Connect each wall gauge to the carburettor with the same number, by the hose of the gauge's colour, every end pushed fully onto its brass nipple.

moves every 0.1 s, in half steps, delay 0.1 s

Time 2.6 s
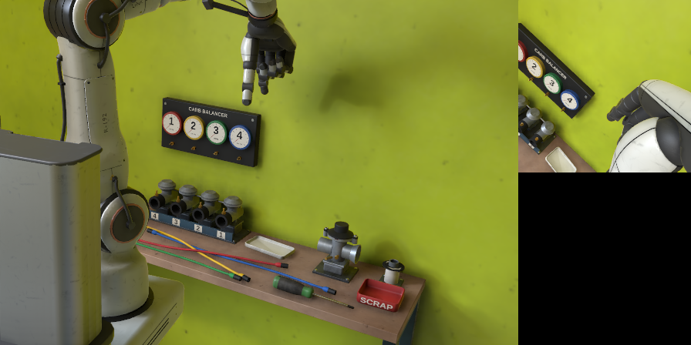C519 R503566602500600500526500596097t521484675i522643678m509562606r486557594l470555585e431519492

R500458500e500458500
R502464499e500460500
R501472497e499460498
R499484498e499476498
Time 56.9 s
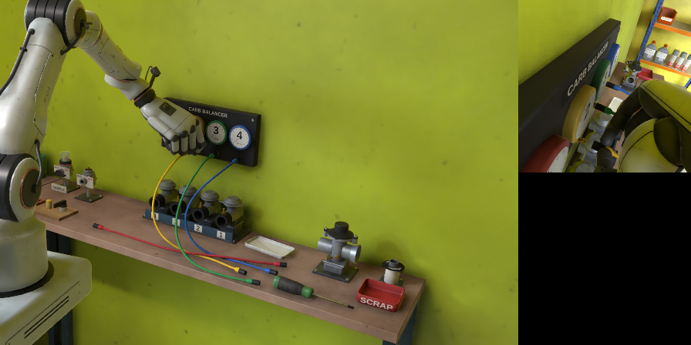C519 R456628658517592534590500456000t523553654i526578657m509564589r485561579l469560572e401531552

R499494503495498503500
R501494506491496505500t506523487
R504498507
R505500509
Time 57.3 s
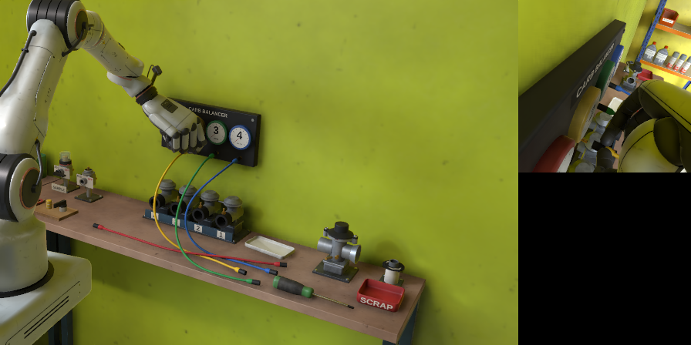C519 R456628659514594531590500457000t523553654i526578657m509564589r485561579l469560572e401532553

R504498507
R506496506
R506498506
R503498505
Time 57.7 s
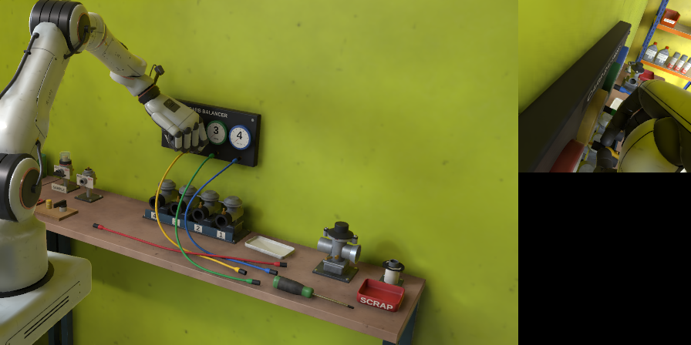C519 R457628661514594530590500457000t523553654i526578657m509564589r485561579l469560572e402534555

R503498505
R504498507
R504496507
R505496509
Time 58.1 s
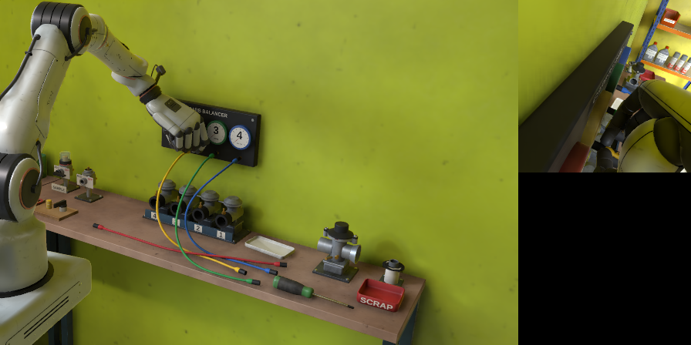C519 R458628662514594530590500457000t523553654i526578657m509564589r485561579l469560572e402535556

R505496511
R505496511
R506498513
R506498513
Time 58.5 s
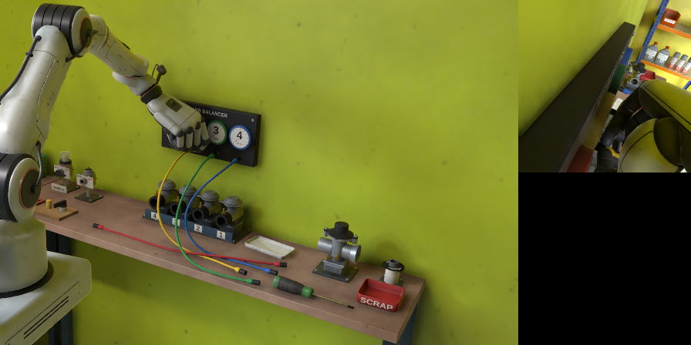C519 R458628663514594530590500457000t523553654i526578657m509564589r485561579l469560572e403537557

R506496513
R507498515t505523487
R509498518
R500498500
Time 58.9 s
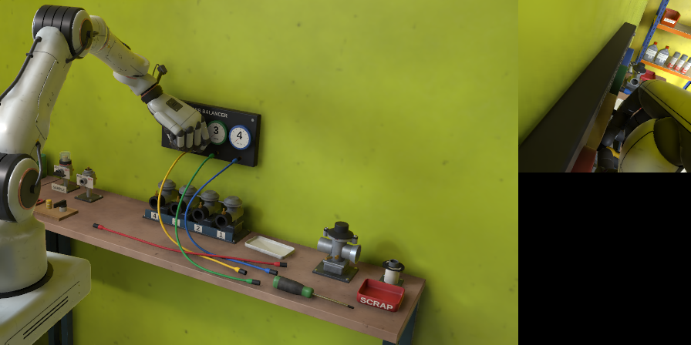C519 R458628664514594530590501456000t521553654i526578657m509564589r485561579l469560572e403537557

hold
hold
hold
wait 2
R499498498
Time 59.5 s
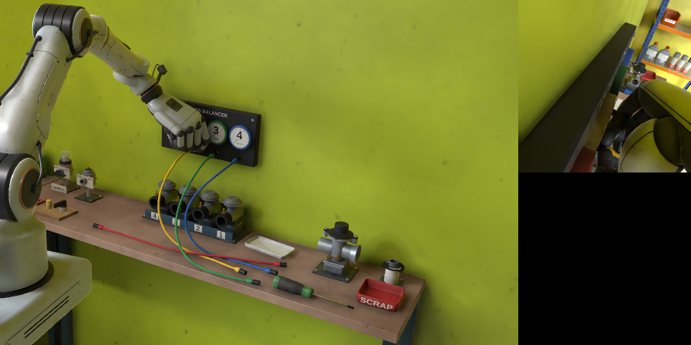C519 R458628663514594531590500457000t522553654i526578657m509564589r485561579l469560572e403536557

R498498497
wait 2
Rt503512494i503488493
R499498498t499500500i500499500
Rt500499500i500501500
Rt499498500i499502500
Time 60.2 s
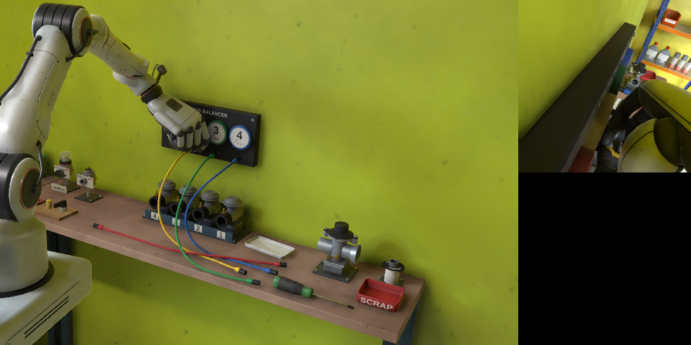C519 R458628663514594531590500457000t522552654i526579658m509564589r485561579l469560572e403536556

Rt500497500i499502500
Rt500497500i499503500
Rt501492500i498510499m500499506r500498505l501498505
Rt502494500i499511499m500499508l500498504
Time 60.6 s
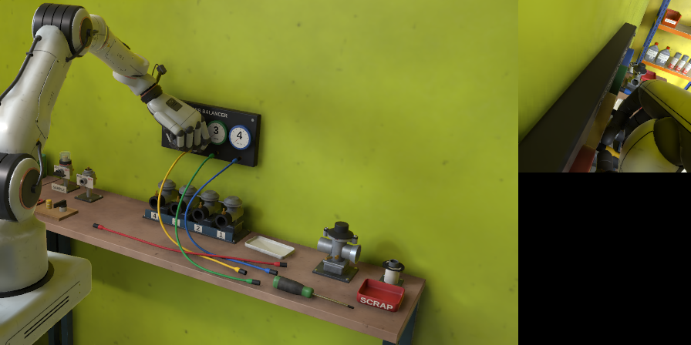C519 R458628663514594531590500457002t522549654i525582657m509564589r485561579l469559572e403536556

Ri499506499m500500508r500497509l501497508
Rm500500508r500499506l500499505
Ri500499500m500499507r500500505l501500504
R500492496t501500500m500499505r500500503l501500502
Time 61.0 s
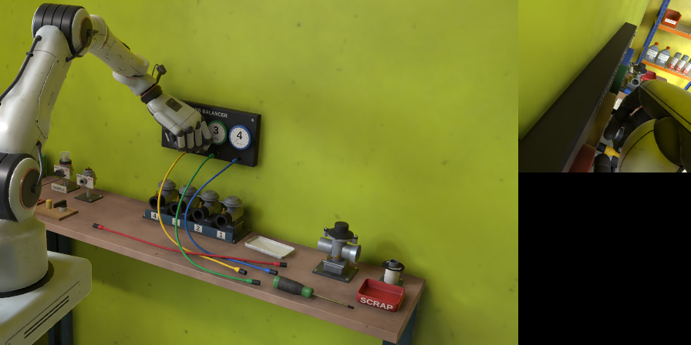C519 R458628663514594531590500457012t524544654i525591656m509563601r486558589l469556580e403536556

R499484494i500499500r500500503l501500502
R493470488500498500500m500500502r500500503l500500502
R487460482501496502500r500499502l500500502
R476454475499486503500r500499502
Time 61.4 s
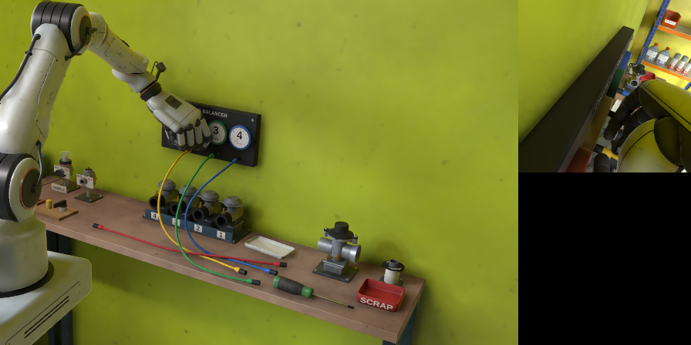C519 R457624662514594531591500458011t524544654i525590656m509562605r486558593l469556583e402533553

R465456470499478505500l501499501
R453462465498472508500
R447466462498466508500
R443474460498462508500
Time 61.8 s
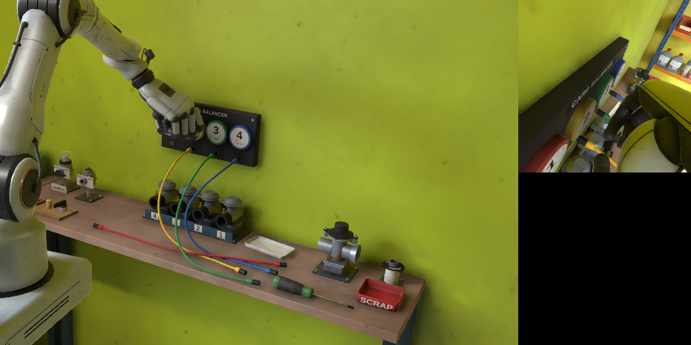C519 R450616657506595532596503472011t524544654i525590656m509562605r486557594l470555584e400524543

R442484463500462507500
R440494466500462507500
R439504469501464509500
R442516474501464509500
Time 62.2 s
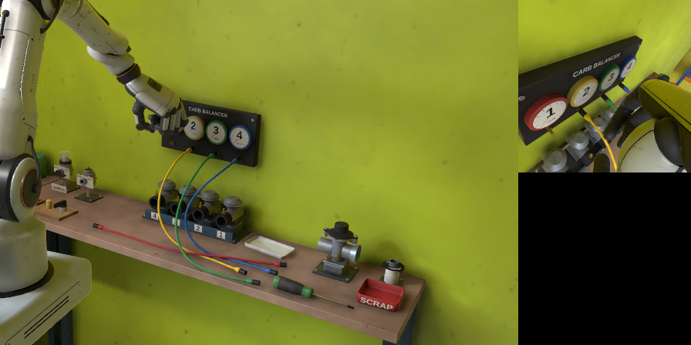C519 R436613649492595531600508500011t524544654i525590656m509562605r486557594l470555584e397516528

R443526476501464506500
R445536479501464506500
R447544483501462506500
R454554486501462506500
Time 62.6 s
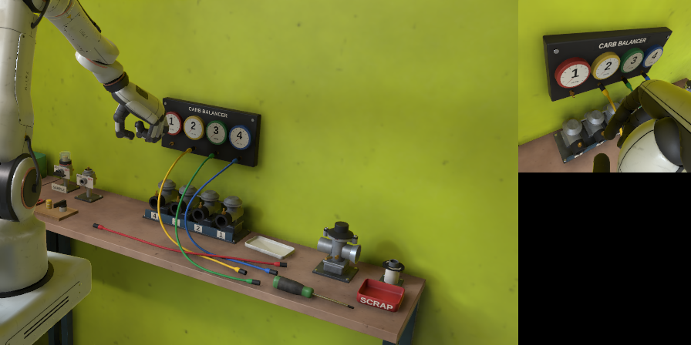C519 R422618644480594528596512527011t524544654i525590656m509562605r486557594l470555584e395512519

R459560487504462507500
R464572487505462504500
R470576490505464504500
R471586492505464501500
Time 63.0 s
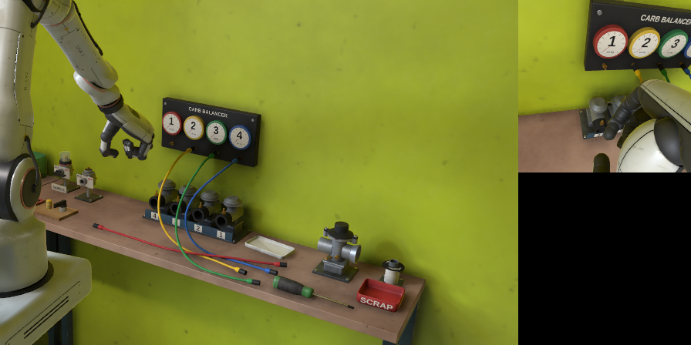C519 R411633641470593522581514557011t524544654i525590656m509562605r486557594l470555584e397513521

R476590491509464499500
R479588489509466499500
R485584490509470499500
R487588489511470495500
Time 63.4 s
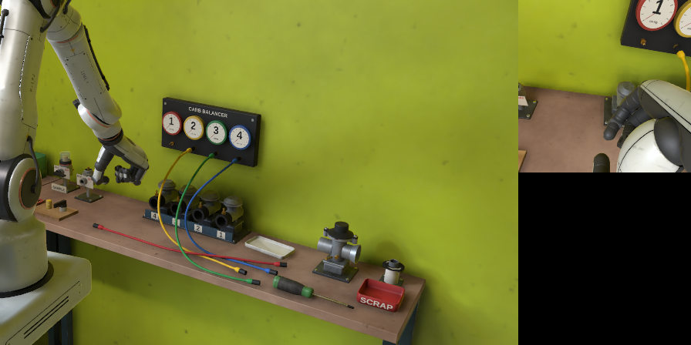C519 R406652639465592517563510577011t524544654i525590656m509562605r486557594l470555584e400518531

R488590488512472493500
R490588487512476493500
R492576491510482497500
R496556493505492497500
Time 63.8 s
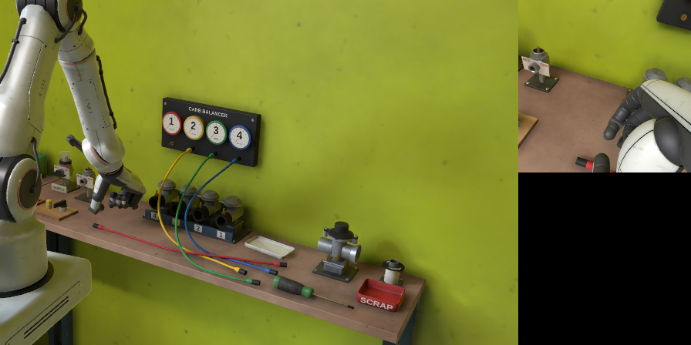C519 R403669638466592517548502588011t524544654i525590656m509562605r486557594l470555584e403524542

R500534496503498498500
R501516497
hold
hold
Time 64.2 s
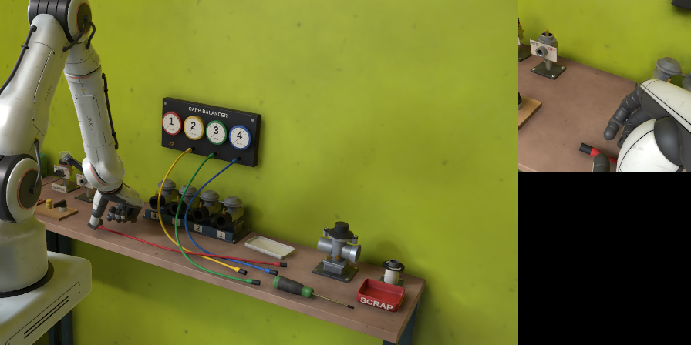C519 R402678637467592518544498590011t524544654i525590656m509562605r486557594l470555584e404529548

hold
R492504502499502503500t500504500i501495500
R484510505
R481514507501502502500t500504500i501495500
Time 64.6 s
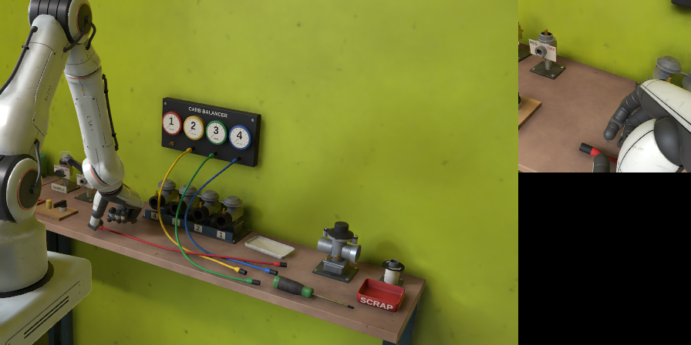C519 R401679637466592518545499589007t525546654i525588657m509562605r486557594l470555584e404530549

R484512508t500503500i500495500
R489514505i500495500
R496512500t500502500i500495500
Rt500503500i501495500
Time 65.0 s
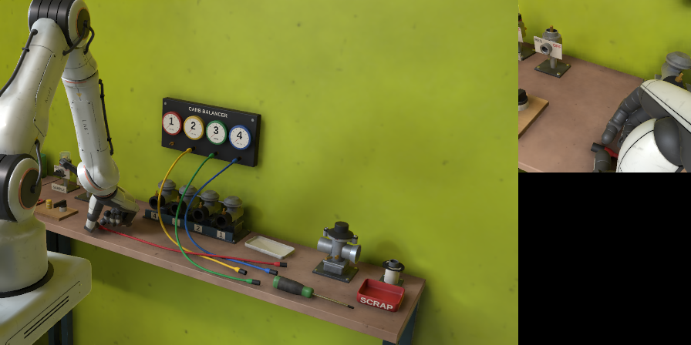C519 R398682639466592519546499589001t525549654i526582657m509562605r486557594l470555584e403532552

Rt500504500i501495500
Rt500499500i500499499
Rt500503498i500496497m500500498r500500498l501500499
Rt501507496i501493495m500499495r500500496l501501496
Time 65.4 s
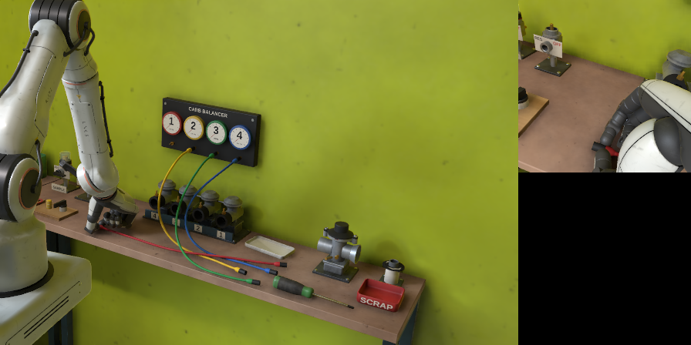C519 R398683639465592519546499589000t524550655i526579657m509562605r486557594l470555584e403532552

Rt501510495i502491495r500500496
Rm500500495r500500496l501501496
Rt501510496m500500495r500500496l501501497
Rt502512495i502489495m500500496r500501496l501501497
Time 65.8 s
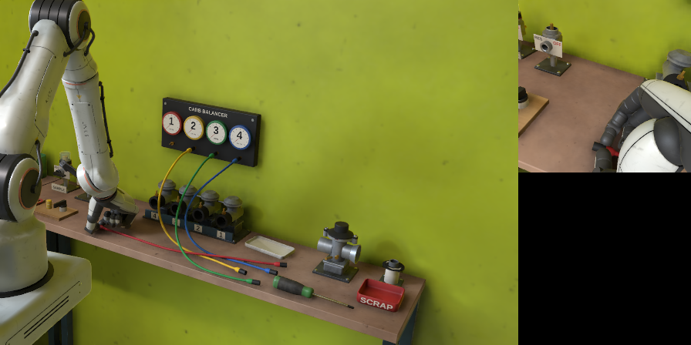C519 R398683639465592519546499589000t524551654i527577655m509561600r486557589l470556580e403532553

R502492499t503520490i503482490m500500496r500501496l500501497
R502482499499502503500t503523488i504479487m500500496r500501496l500501497
R497466499t503525487i504478486m500500496r500501496l500501497
R494450501498504504500i504477486m500501497r500501496l500501497
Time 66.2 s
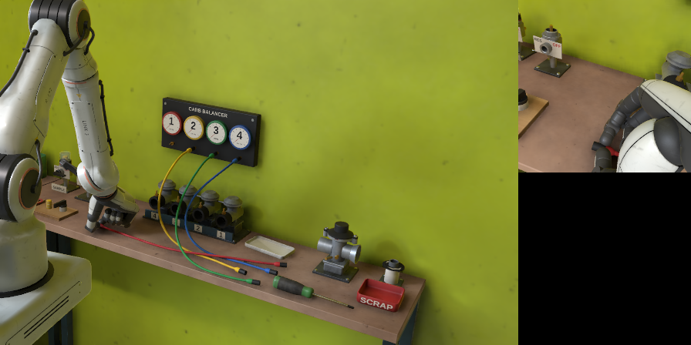C519 R398680639465592519547500588000t525552654i527577656m509561593r486558584l470558575e402530550

R483434510494508506500m500502498r499501497
R474420518492512510500t504522488i505479487m500502498r499502498l500501498
R463412520488518512500t504524486i505477485m500502498
R460404522486524511500r500502499
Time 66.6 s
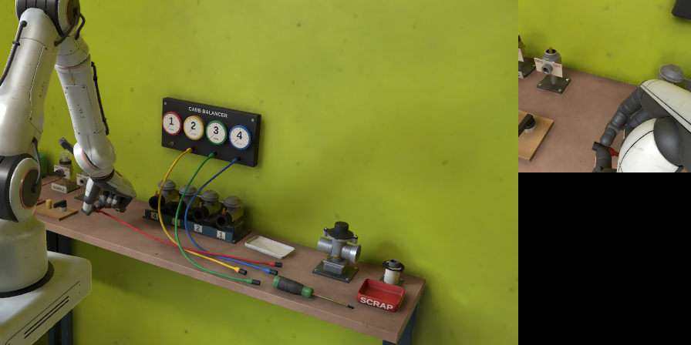C519 R394666642461590518553506585000t524552655i526577657m509563590r486559580l469560572e398522540

R459400520486526511500
R461400517486528508500
R469406514489532505500
R481410514491536501500
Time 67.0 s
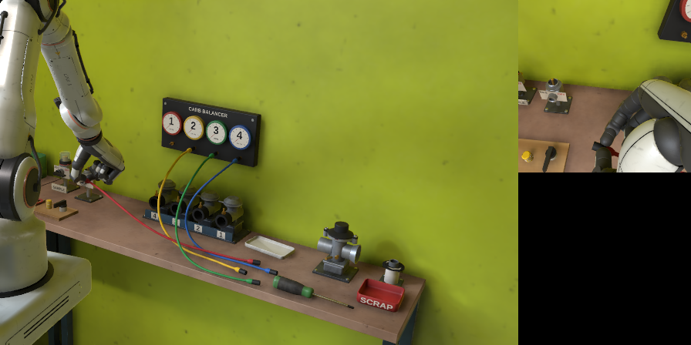C519 R385645646458589518569519570000t524552655i526577657m509564589r486561580l469560572e392516528

R498422508493536500500
R510430505495536499500
R526440505495536496500
R540450504496534493500
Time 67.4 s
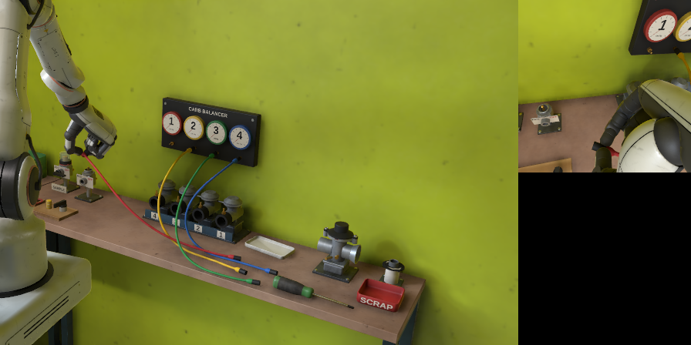C519 R385630648463590524583521551000t524552655i526577657m509564589r486561580l469560572e390514524

R553460503496536493500
R561468500498536492500
R569476502498536492500
R573482505497536490500
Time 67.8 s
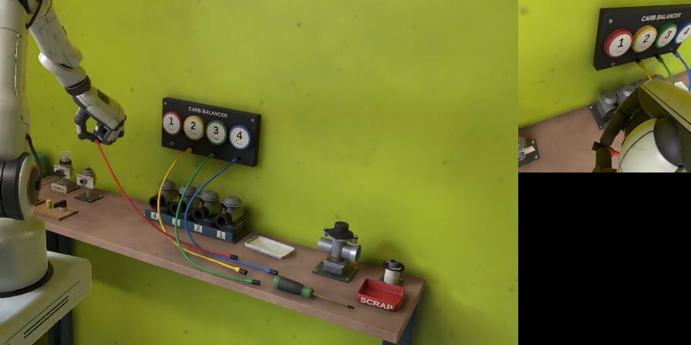C519 R396621649474592530595518526000t524552655i526577657m509564589r486561580l469560572e390514523

R574490507498536489500
R572496510498536489500
R572502515498536489500
R570510519500536488500
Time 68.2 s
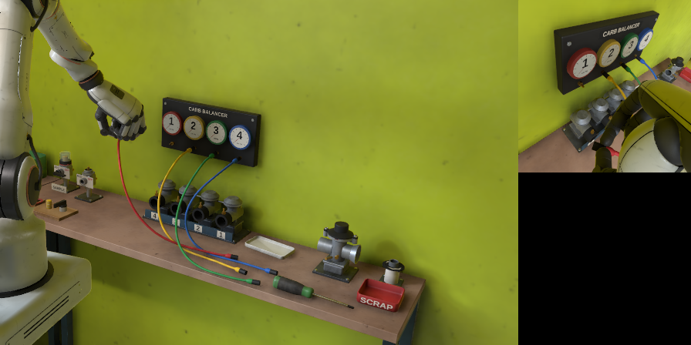C519 R412618651489593534599512500000t524552655i526577657m509564589r486561580l469560572e391516529

R568520524502536487500
R563526527503536489500
R559534532503534489500
R553534533503532489500
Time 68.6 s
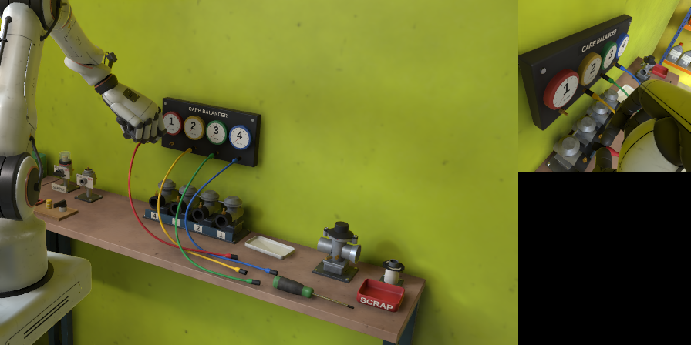C519 R429623657507593535595505470000t524552655i526577657m509564589r486561580l469560572e393526546

R544528534502524492500
R535516530501514495500
R523508523502506496500
R512502516
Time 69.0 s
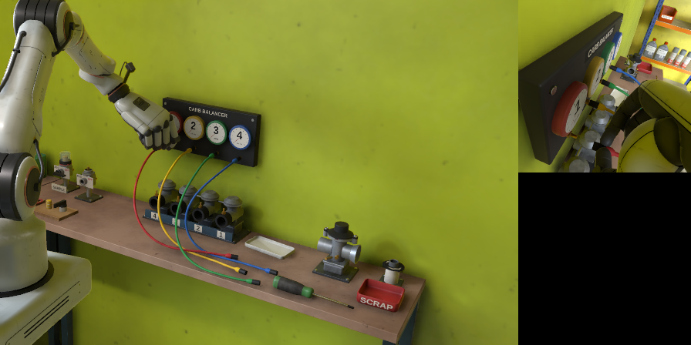C519 R438628665517593534590500456000t524552655i526577657m509564589r486561580l469560572e394536557

R504498507502500499500
hold
hold
R501496497
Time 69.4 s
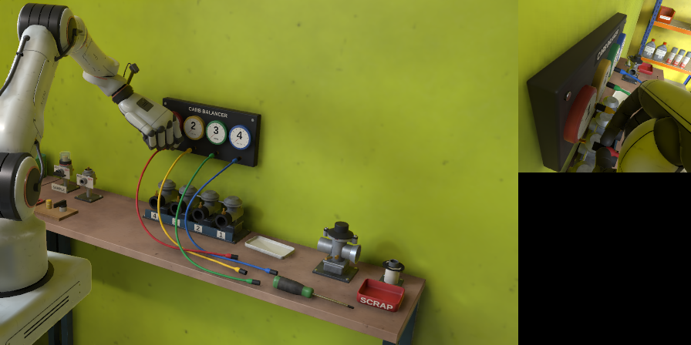C519 R439629667517592534589500455000t524552655i526577657m509564589r486561580l469560572e394537558

R500494500
R500494504
R503496505
R506498506
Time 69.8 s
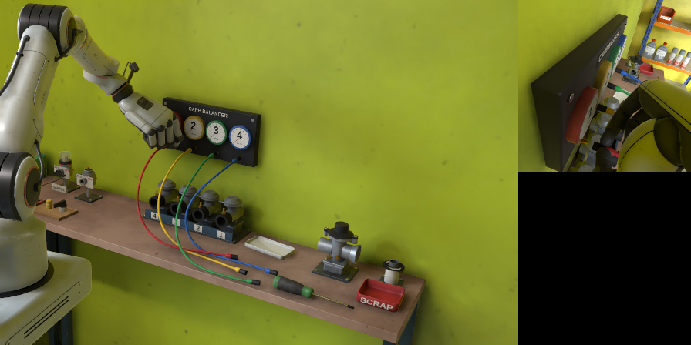C519 R439628668517592534589500455000t524552655i526577657m509564589r486561580l469560572e394537558

R507496508
R504498507
R506498506
R506498506
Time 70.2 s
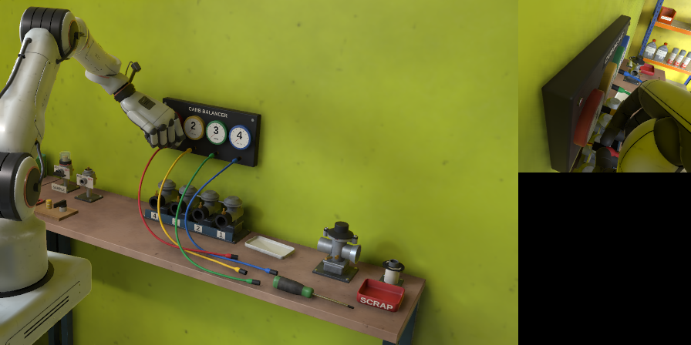C519 R440628670517592534589500455000t524552655i526577657m509564589r486561580l469560572e395539560

R505498504
R503498505
R504496507
R505496509
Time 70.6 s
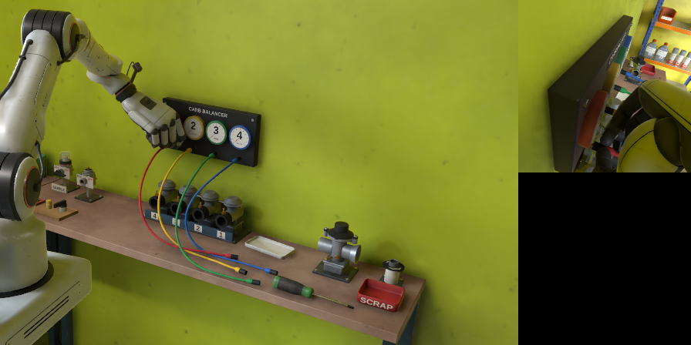C519 R441628671517592534589500455000t524552655i526577657m509564589r486561580l469560572e395540560

R506496510
R506496510
R506496510
R506496510t506525486
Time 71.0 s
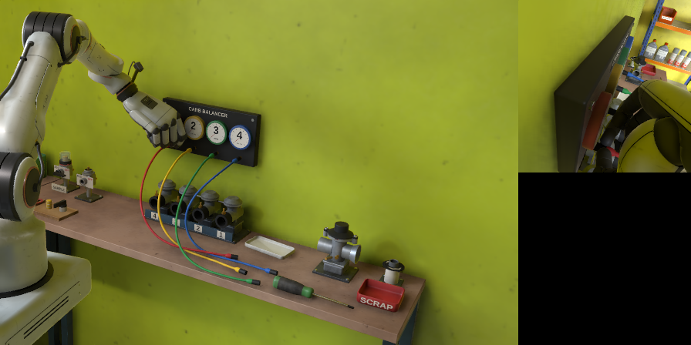C519 R441628672517592534589500455000t524552654i526577657m509564589r486561580l469560572e395541561

R506496510
R508496514
R509498515t504524487
R502500499
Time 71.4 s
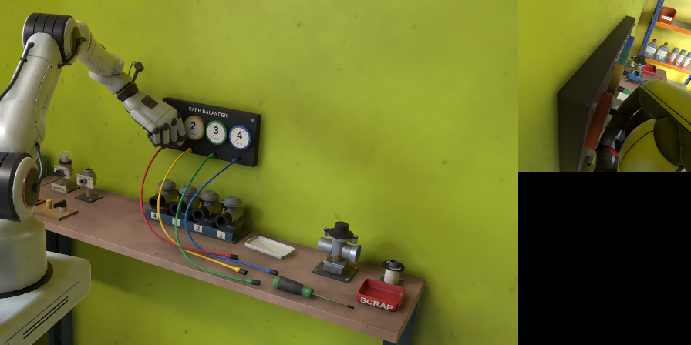C519 R442628672517592534589500455000t523553654i526578657m509564589r486561580l469560572e396542562

R501498497
hold
hold
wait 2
R501498497
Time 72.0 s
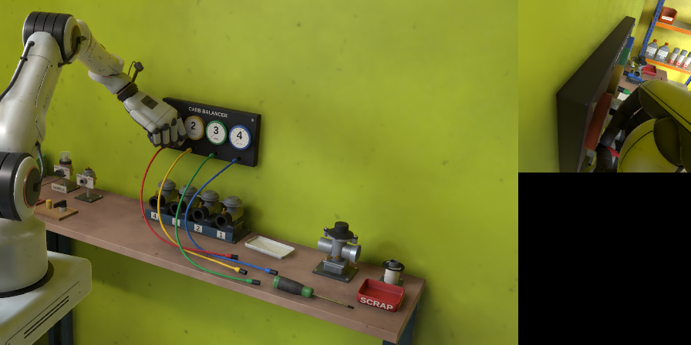C519 R442628672517592535589500455000t523553655i526577657m509564589r486561580l469560572e395541561

R500498496
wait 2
Rt502513494i502487493
R501498497t499500500i500499500
Rt500499500i500501500
Rt500498500i500502500
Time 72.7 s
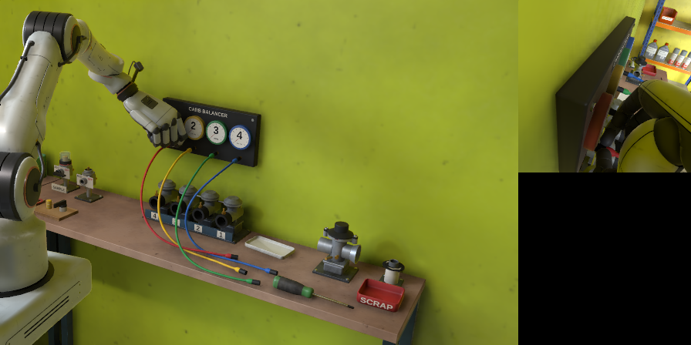C519 R442628672517592535589500455000t523551655i526578657m509564589r486561580l469560572e395541561

Rt500498499i500502499
Rt500497500i500503500
Rt501492500i499510500m500498506r500500504l501498504
R502498499t501494500i499510500m500497510r500499506l500498504
